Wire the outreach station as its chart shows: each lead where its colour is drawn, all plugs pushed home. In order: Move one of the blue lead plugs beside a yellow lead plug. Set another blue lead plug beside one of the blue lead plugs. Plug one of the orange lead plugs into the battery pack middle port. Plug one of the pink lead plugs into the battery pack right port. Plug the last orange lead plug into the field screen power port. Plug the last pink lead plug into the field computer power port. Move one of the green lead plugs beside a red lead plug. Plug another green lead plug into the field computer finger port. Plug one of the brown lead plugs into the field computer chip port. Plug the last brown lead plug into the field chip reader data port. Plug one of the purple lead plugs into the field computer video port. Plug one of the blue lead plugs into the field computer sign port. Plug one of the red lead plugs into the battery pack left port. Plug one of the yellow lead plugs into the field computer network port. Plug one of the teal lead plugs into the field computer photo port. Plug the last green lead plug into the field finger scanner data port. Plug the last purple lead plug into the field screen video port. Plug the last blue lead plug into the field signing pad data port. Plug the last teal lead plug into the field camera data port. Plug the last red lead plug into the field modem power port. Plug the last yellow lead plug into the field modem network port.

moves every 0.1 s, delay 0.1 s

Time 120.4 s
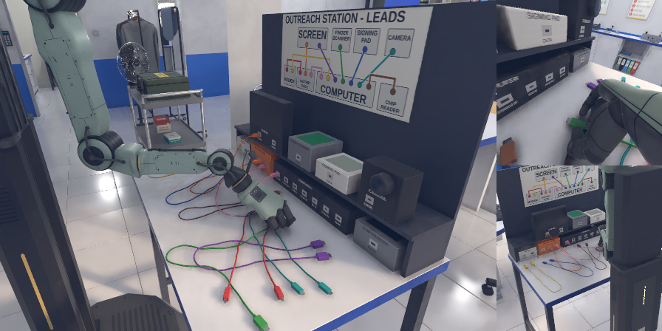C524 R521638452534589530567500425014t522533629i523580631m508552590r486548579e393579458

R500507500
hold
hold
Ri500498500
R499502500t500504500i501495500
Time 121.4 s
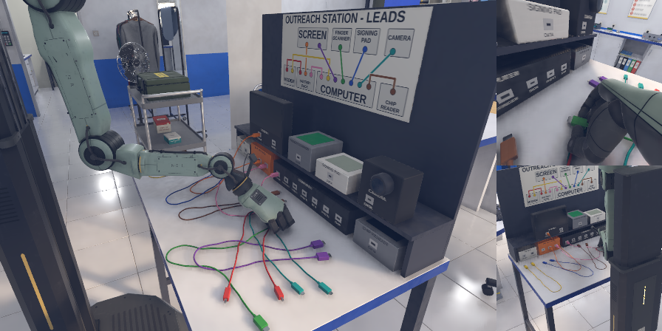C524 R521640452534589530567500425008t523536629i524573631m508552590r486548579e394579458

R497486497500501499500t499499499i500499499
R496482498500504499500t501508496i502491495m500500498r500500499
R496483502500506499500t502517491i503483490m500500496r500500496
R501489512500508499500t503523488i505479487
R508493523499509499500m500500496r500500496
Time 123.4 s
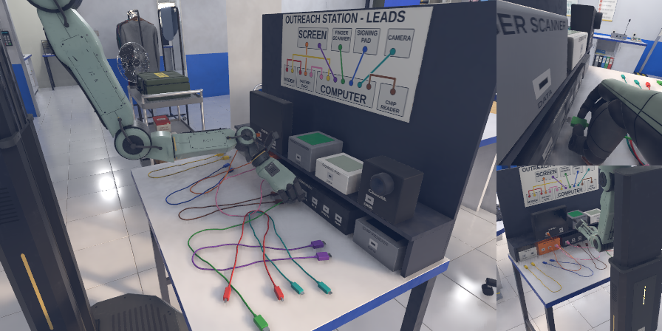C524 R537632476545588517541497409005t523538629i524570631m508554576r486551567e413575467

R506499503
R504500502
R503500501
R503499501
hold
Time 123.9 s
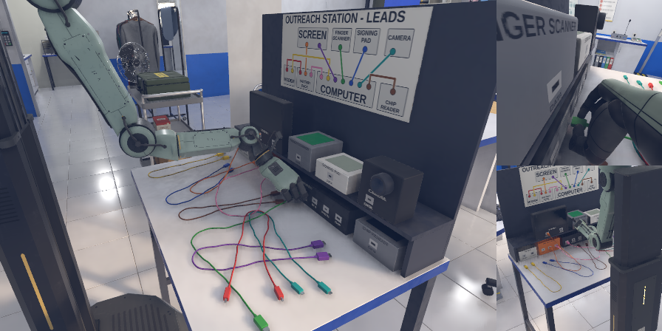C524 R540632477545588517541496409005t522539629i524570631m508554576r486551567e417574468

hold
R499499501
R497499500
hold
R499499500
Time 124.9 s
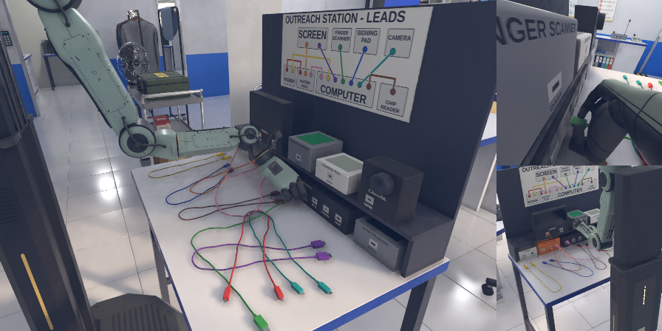C524 R539631477545588517541496409005t522539629i524570631m508554576r486551567e416574468

hold
hold
R501500500
R499501498
R499502498
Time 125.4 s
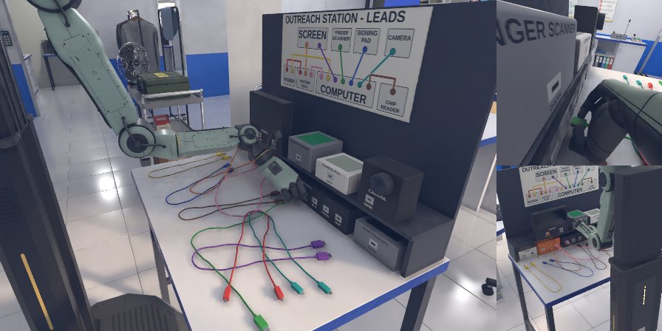C524 R539631477545587517541496409005t522539629i524570631m508554576r486551567e416574468

R500503499
R501501500
R502500501
R503499502
hold
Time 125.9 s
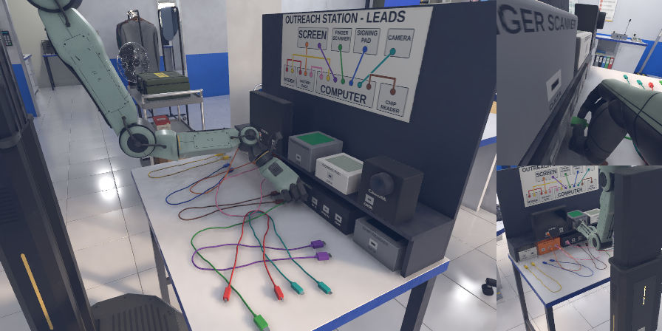C524 R540632477545588517541496409005t522539629i524570631m508554576r486551567e416574468

R502499502
hold
hold
hold
hold
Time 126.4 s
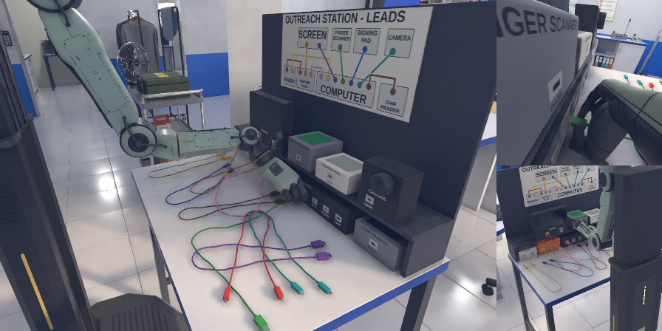C524 R540632477545588517541496409004t522539628i524570631m508554576r486551567e417574468

hold
hold
hold
hold
hold
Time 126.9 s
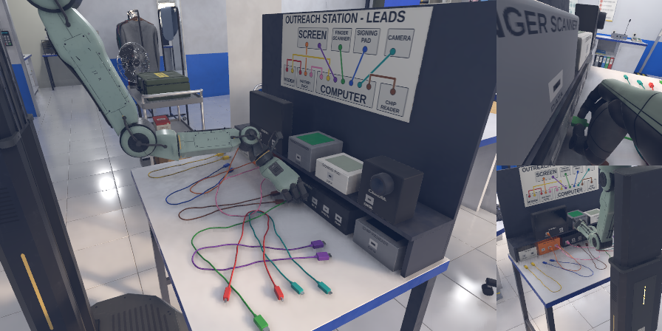C524 R540632477545588517541496409004t522539628i524570631m508554576r486551567e417574468

hold
hold
R502500502
R503500503
R503499503
R504498504
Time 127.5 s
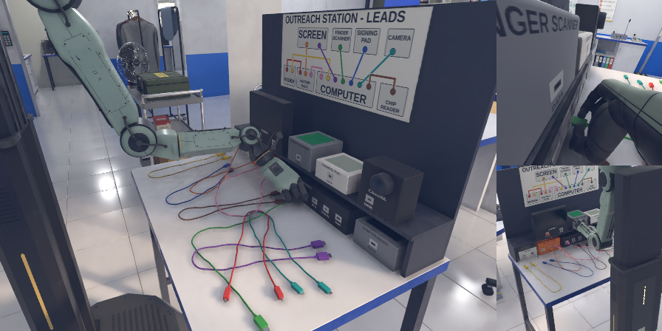C524 R540632477545588517541496409004t522539628i524570631m508554576r486551567e417573468

R504498505
R505498506
hold
R505498506
R505499507
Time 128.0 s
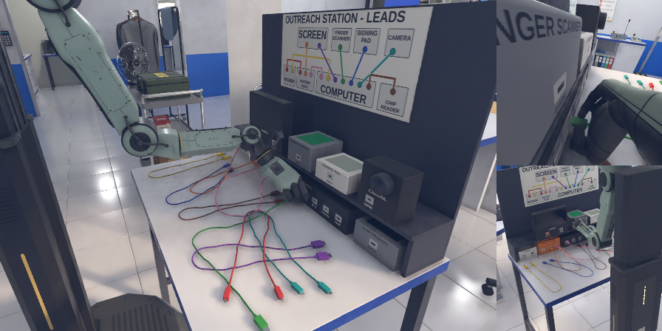C524 R541632478545588517540497409004t521539628i524570631m508554576r486551567e418573468

R506499507
R507499506
R507499506
R506500506500500500500
R506500507
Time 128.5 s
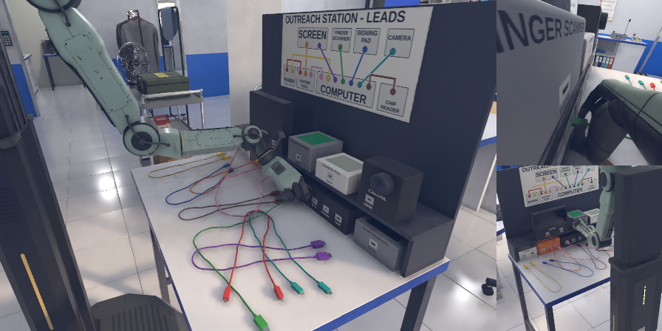C524 R542632478545588517540497409004t521539628i524570631m508554576r486551567e419573469

R506499507
R503499504
R501500502
R500500502
hold
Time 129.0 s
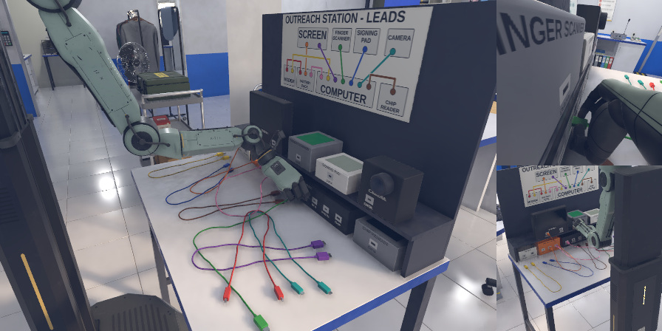C524 R542632478545588517540497408004t521539628i524570631m508554576r486551567e419573469

R501500502
hold
Rt503517492i504482488
Rt501506498i501493497
Rt500499500i501500500
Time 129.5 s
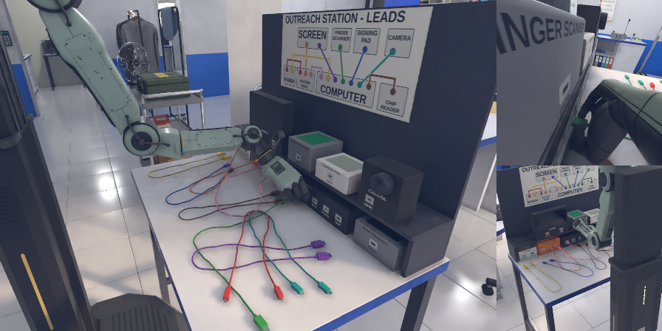C524 R542632478545588517540497408004t522539628i524570631m508554576r486551567e419573469

Ri500501500
R501501503t500499500
R500501502t500499500i500500499
Rt500497500i500502500
Rt500495500i499506499m500499504r500499503
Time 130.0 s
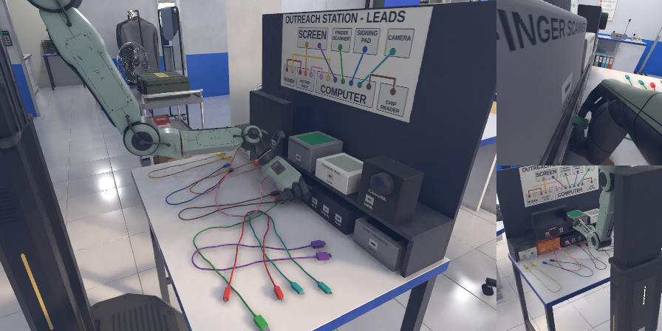C524 R542632479545588517540497409007t522537628i524573631m508554576r486551567e419573469

Rt500497500i499506499m500498508r500497507
Rt501500500m500498509r500498509
Rt501502500i500501500m500499508r500498507
Ri500499500m500500506r500500505
R499498500r500500503
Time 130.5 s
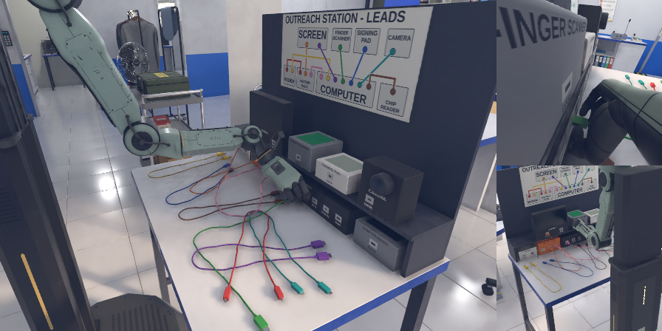C524 R542632479545588517540497409012t522535628i523579630m508552587r486548577e419573469

R496492499
R493486498500501500500i500499500r500500501
R489488499500504500500
R486494501501507500500
R481501504501511501500
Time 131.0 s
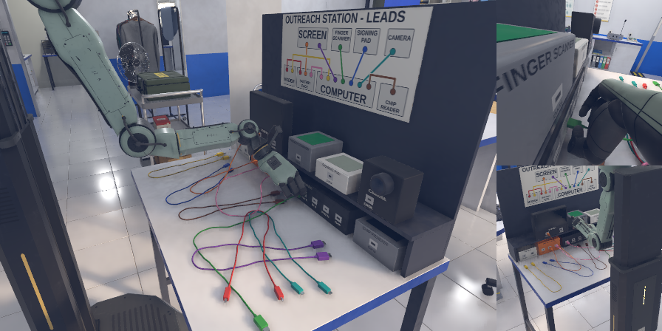C524 R538627478546587515536497407010t522535628i523577630m508552589r486548579e416574468

R476505505500514502500
R474507506500516502500
R473507506501517502500
R474506505501517502500
R476505504500516502500
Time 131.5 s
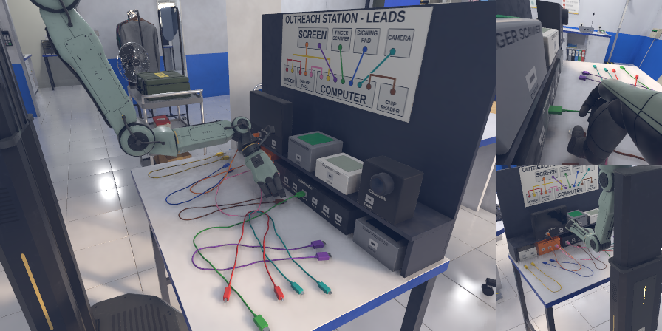C524 R525629480547588505512499401010t522535628i523577630m508552589r486548579e414574471

R481505504500512501500
R486504503501509501500
R493502502
R498500500500501501500
R500500500
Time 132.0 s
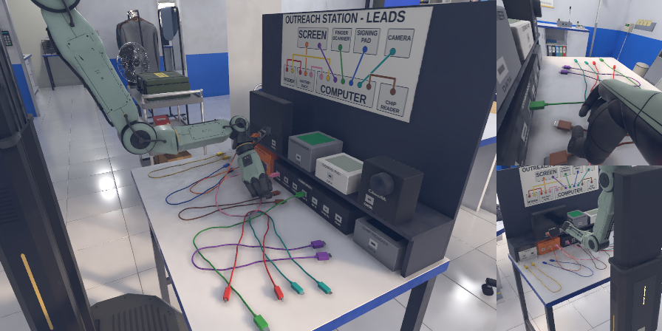C524 R516631482546589496491500400010t522535628i523577630m508552589r486548579e414574474

hold
hold
hold
R509505499500499500500
R517511498
R516515498500499500500
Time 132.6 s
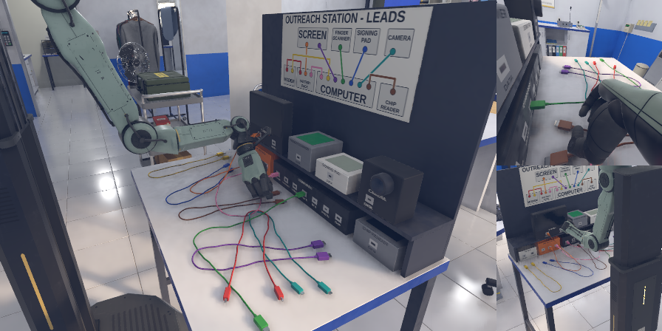C524 R517632482545589496492500400010t522535628i523577630m508552589r486548579e415573474

R510517498
R504511494500499500500
R500505490
R499504492
R499506497
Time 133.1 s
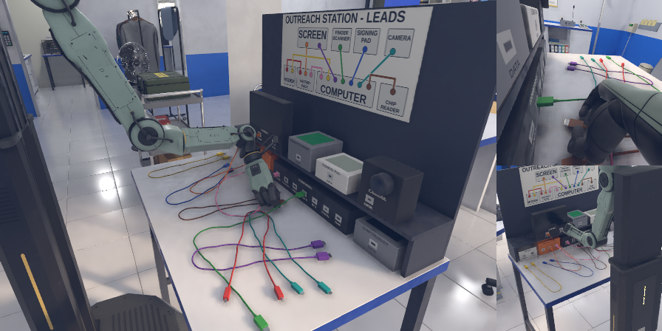C524 R522639479545589497493500400010t522535628i523577630m508552589r486548579e419572475

hold
R500501501
hold
hold
Rt499502501i500497500
Rt500504501i501495500
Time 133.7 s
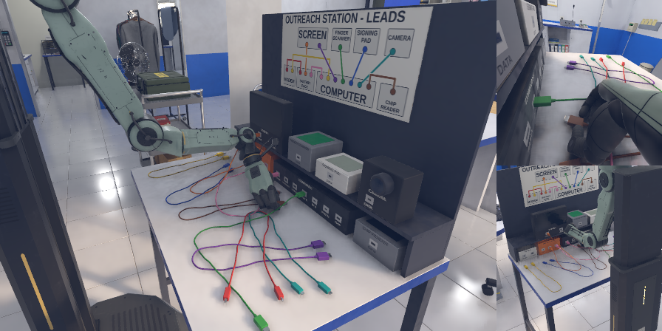C524 R522640478545589497493500400010t523536628i523577630m508552589r486548579e419572474

hold
Ri501495500
Rt499501499i500497499
Rt501510495i502488494m500500497r500500497
R499496500t502520489i504481488m500500496r500500496
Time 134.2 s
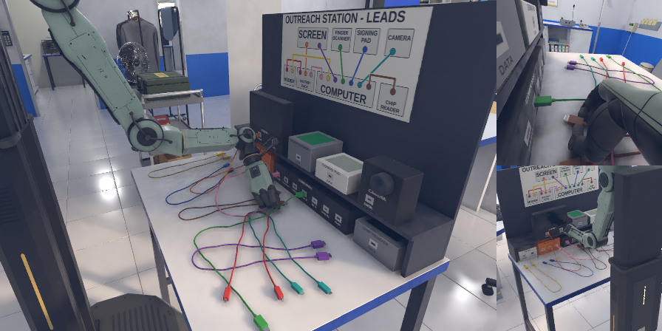C524 R522640478545589497493500400005t523538629i524572631m508552589r486548579e419572474

R496486500500499500500t502523488i504478487
R496477498500496500500t502519491i504481490m500500496r500500497
R499472493500494500500t501515493i503485492m500500496r500500497
R507469485499492500500t502517492i503483491m500500496r500500497
R518467478499490500500t502519490i504481489m500500496r500501497
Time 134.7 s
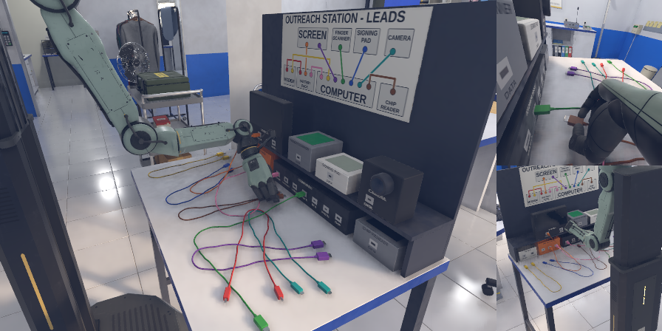C524 R521631477545589499499500400003t522539628i524571631m508552583r486549574e414574472

R524472471499489500500t502518491i503482489m500500496r500501497
R525483465499488499500t501514493i501486492r500501497
R524496460499488499500t502513494m500501497r500501497
R523508455499489499500t502515492i503484491r500501497
R523516453499489499500t503518491i503482489m500501498r500501498
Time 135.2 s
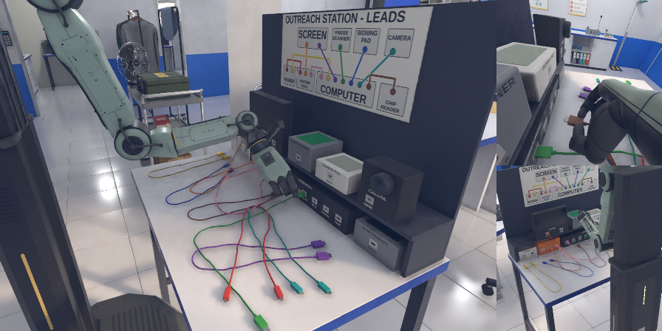C524 R532620463544589507518499402003t522540629i525571631m508552578r486550570e414575465

R523518453499488499500t503520489i504480488m500501499r500502499
R522517459500490499500t503522488i505479486
R520515468500492499500t503523487i505478485
R519512481499494499500
R520510495
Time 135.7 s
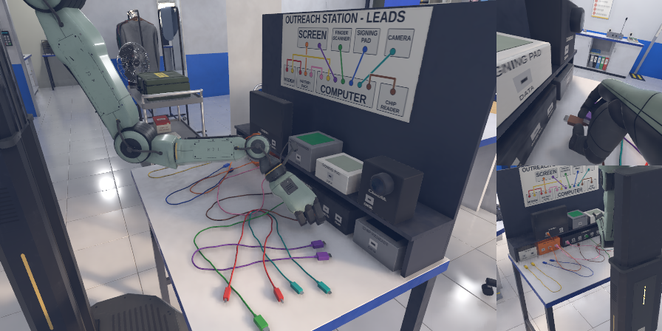C524 R545629438542589516540498408004t522539629i524571631m508554575r486552567e420573457

R516507503
R507503503500500499500
R501500501t502522488i504479487
Rt501518491i503482490m500500499r500500499
Rt500513493i502486492m500501498r500501498
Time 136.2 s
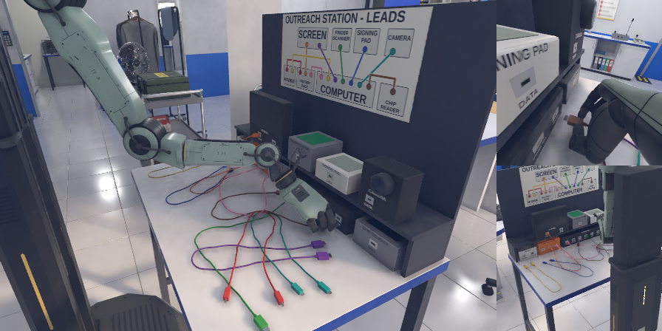C524 R552632437542589517542497409004t522540629i525571631m508554575r486552567e426571456

Rt500510495i499489494m500501499r500500499
Ri497490494
Rt502511495m500499501r500499501
hold
R503500501500501500500
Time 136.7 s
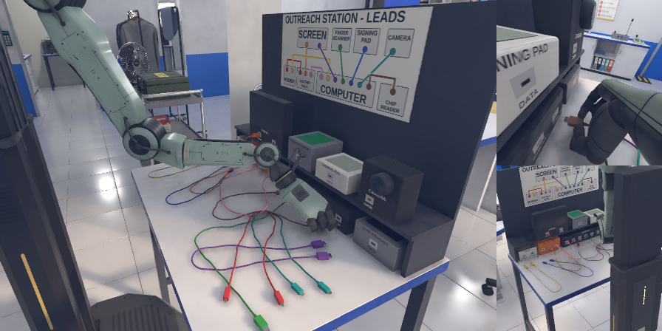C524 R552632437542589517542497409005t521539628i524571631m508555574r486552566e426571456

R508499503500503500500
R511499505500503500500
R510499505
R507500504
R505499502
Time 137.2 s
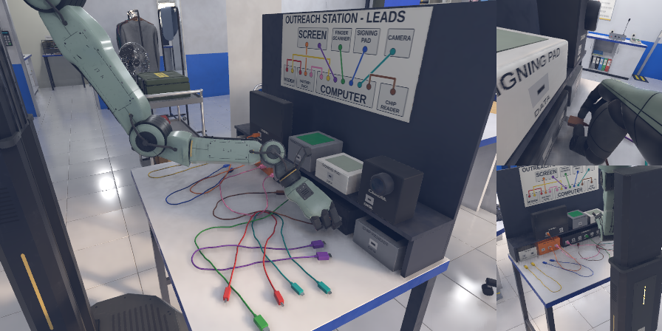C524 R555631438543589515539497408004t521539629i524571631m508554575r486552567e431569457

R503499502
R503500502
Rt502514494i503487493m500500501
Rt502516493i503484491
Rt503518491i504482489
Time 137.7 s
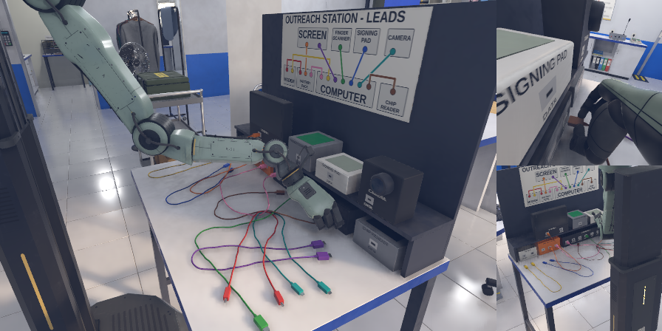C524 R557631439543589515539497408004t521539628i524571631m508554575r486552567e433568457

Rt503520490i504480488
Rt504522488i505478486
Rt504523487i505477485
R502500502
R503500502
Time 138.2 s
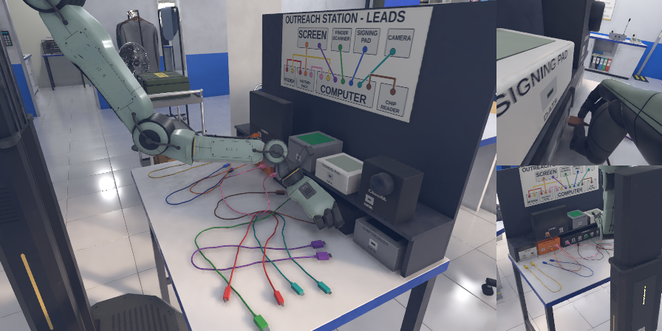C524 R557631439543589515539497408004t521540628i524571631m508554576r486552567e433568457

R504499503
R504499504
R504498505
R505498505
R506498506
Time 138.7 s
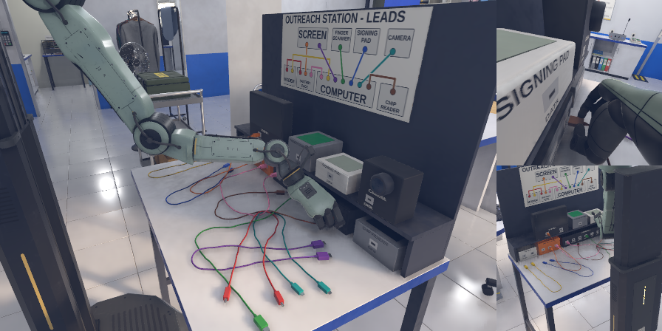C524 R558631439543589515539497408004t520540628i524571631m508554576r486552567e433567458

hold
R505499506
R506499506
R507499505
R507500505
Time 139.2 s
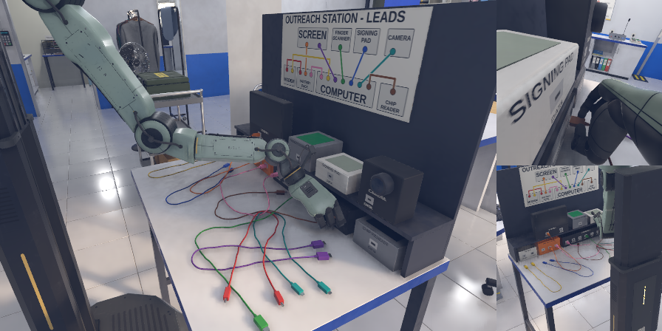C524 R559631440543589515539497408003t519541628i524571632m508554576r486552567e434567458

R506501505
R506500505
R506499506
R505499505
R502499502
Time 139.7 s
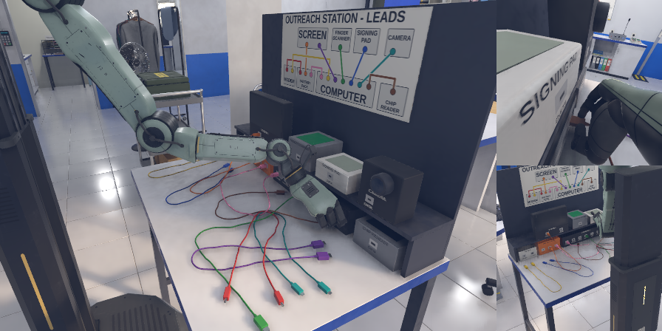C524 R559631440543589515538497408003t519541627i524571632m508554576r486552567e435566458

R500500500
hold
hold
Rt503511495i502487493
R501500502t499500500i500499500
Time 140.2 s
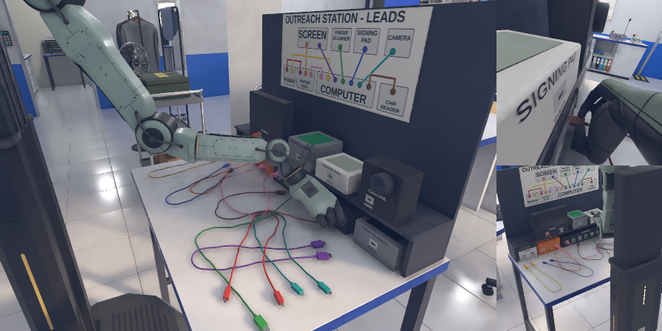C524 R559631440543589515539497408003t520540628i524571632m508554576r486552567e435567458

Rt500499500i500501500
hold
Rt500499500i500501500
hold
Rt501495500i500504499m500500501r500500501
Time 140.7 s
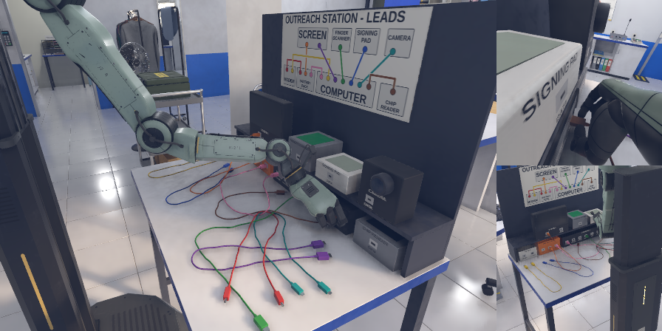C524 R559631441543589515539497408006t519538628i524574632m508554576r486552567e435566458

Rt502494500i499506498m500499506r500498506
R499500500t502496501i499504499m500498509
Rt502500501i500501500m500498509r500499506
Rt501502500i500499500m500500507r500499506
Rt501502500m500501505r500499506
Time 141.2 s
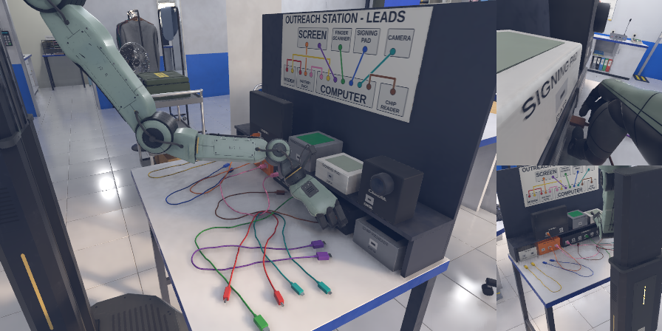C524 R559631441543589515539497408012t522534629i524578631m508552585r486550574e434567458

R498496500
R495489498r500500502
R495488497r500500501
R497493498
hold
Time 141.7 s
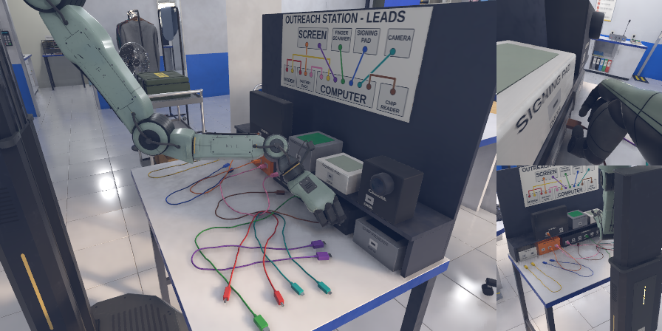C524 R557627440543589515539497408011t522535629i523578631m508553589r487549579e432568458

hold
hold
R497500494499503500500t500503500i500496500
R493501486499506500500t500504500i501495500
R491507478498509499500i501495500
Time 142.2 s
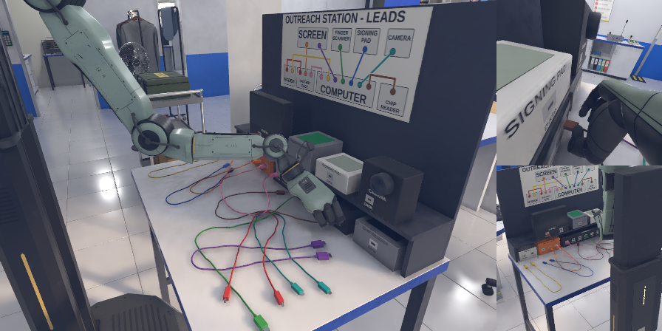C524 R557627439543589514538496407010t522536629i523577631m508553589r487549579e432568458

R490513473497511499500i501495500
R492517478498509500500t500501500i500495500
R495518485499505500500t500502500i500495500
R497517491t500503500i501495500
R496514495499501500500t500504500i501495500
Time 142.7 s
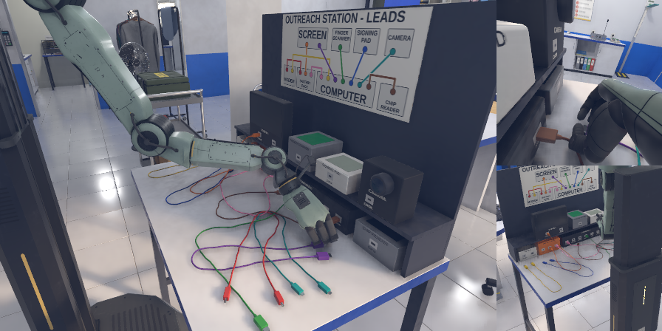C524 R552635426545589505523493403001t523540629i524568631m508553589r487549579e432568456

R491508496t499505500i500495500
R484503496t499504500i500495500
R480500496t500504500i501495499
R479500496t500504500
R481500496t500505500
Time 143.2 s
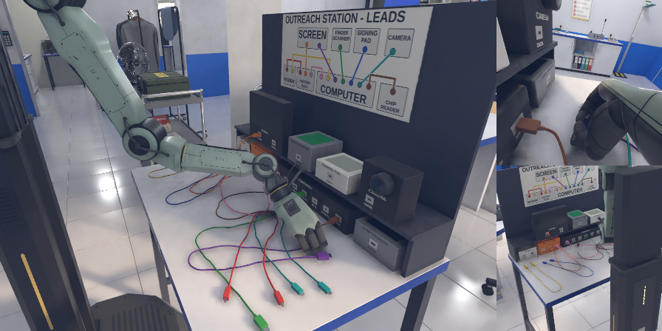C524 R545638424545589504522493403000t522545629i526561631m508553589r487549579e426571456

R484500496t500505497i500497497
R490501497t502511493i502491493m500500497r500500497
Rt503515490i503487490m500500496
R500500500t503516491i504484490r500500496
Rt502511494i503488493m500500496r500500497
